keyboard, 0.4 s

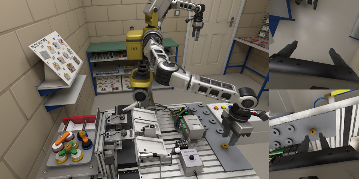R 373 532 437, -1 100 0, 8 0 -100, 34. L 480 323 1289, 0 100 0, 10 0 100, 110. Base. Camera 1485, -2 53 85, 100 4 0

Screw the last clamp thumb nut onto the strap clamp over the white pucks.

R> d2 f11 w3
